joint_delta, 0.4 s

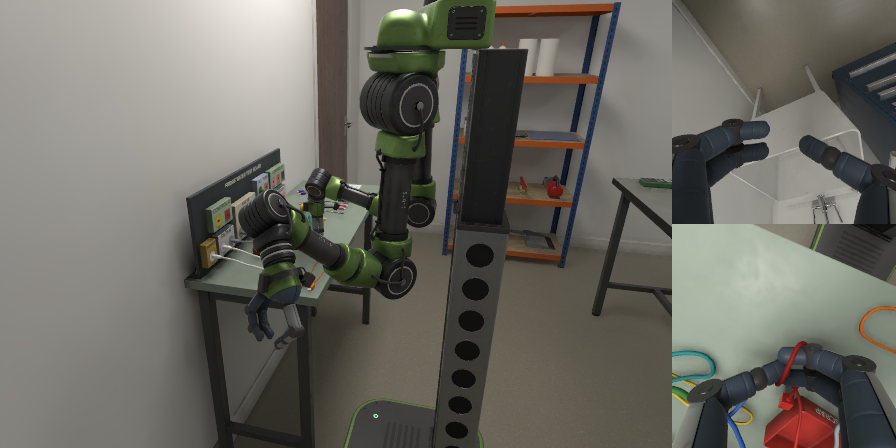R joints 1 -11 117 -35 -87 -120, 420 -289 906, 1 0 -100, -42 91 0, 0, tips 0 -3 128, 12 3 130, -12 3 130. L joints 43 -5 135 -53 -115 -100, 253 521 1052, 9 28 -96, -85 52 7, 27, tips 0 22 129, 12 -21 131, -12 -21 130. Torso joints 703. Base. Camera -27 1114 1544, 24 -90 -37, -97 -26 0

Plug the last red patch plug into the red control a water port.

R563448488692737162500t500504497i500497498m500497498 L499501499499500500501t500501501i500499500m500500500 B500500500
